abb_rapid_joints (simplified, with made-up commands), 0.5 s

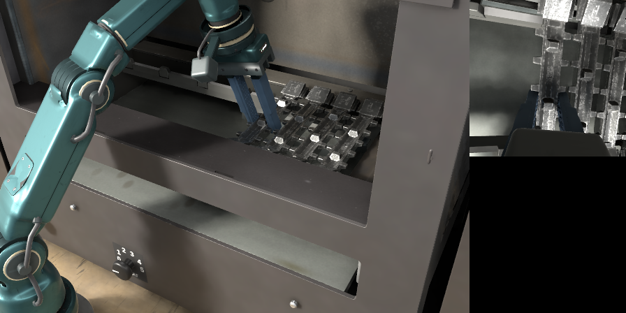R joints -24 30 34 -6 99 -24, 358 89 88, 30 2 -95, 70 -69 21, 22. Camera 173 -541 489, 18 80 -57, 97 -24 -3
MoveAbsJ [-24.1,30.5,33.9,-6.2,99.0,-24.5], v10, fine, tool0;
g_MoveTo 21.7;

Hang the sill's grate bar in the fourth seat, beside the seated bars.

MoveAbsJ [-24.1,29.4,36.5,-6.2,97.4,-24.3], v30, fine, tool0;
g_MoveTo 36.6;
